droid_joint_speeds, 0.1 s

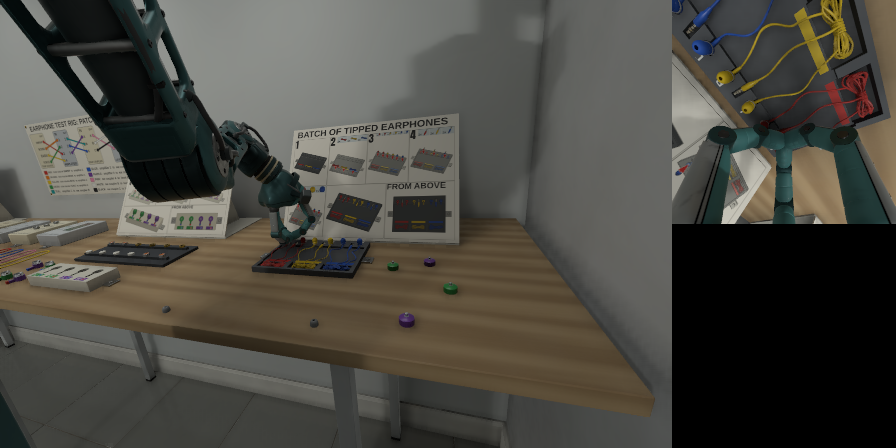R joints -82 30 70 -43 -89 -96, 229 482 27, 7 11 -99, -100 5 -6, 0, tips 0 -7 136, 7 4 137, -7 4 137. Torso joints 685. Base. Camera 195 -172 255, 20 93 -30, 97 -24 -10

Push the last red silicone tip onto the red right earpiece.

[0.03, 0.41, -0.60, 0.15, -0.09, -0.09, 1.00, 0.000, 0.000, 0.000, 0.000, 0.000, 0.000, 0.000, 0.000, 0.000, 0.000, 0.000, 0.000, 0.00]
